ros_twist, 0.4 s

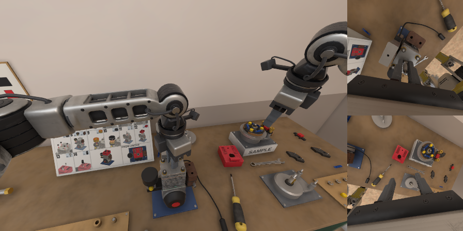R 409 -362 317, 28 -11 -95, 54 -80 25, 53. L 383 -51 201, 0 -1 -100, -94 -34 0, 15. Base. Camera 128 -14 542, 82 -13 -55, -16 -99 0

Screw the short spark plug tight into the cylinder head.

right_twist: {linear: {x: 0.000, y: 0.000, z: 0.000}, angular: {x: 0.00, y: 0.00, z: 0.00}}
right_gripper: {position: 0.053}
left_twist: {linear: {x: 0.000, y: 0.000, z: 0.000}, angular: {x: 0.00, y: 0.01, z: 2.17}}
left_gripper: {position: 0.030}
cmd_vel: {linear: {x: 0.000, y: 0.000}, angular: {z: 0.000}}
